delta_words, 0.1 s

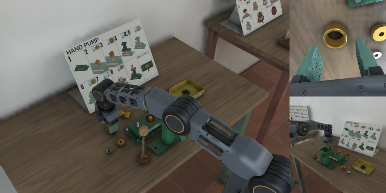R -148 953 842, 0 100 0, 65 0 -76, 57. Camera 1009, 0 69 73, 100 0 0

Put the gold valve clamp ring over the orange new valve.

R left 5 down 8 near 1 tipaway 0
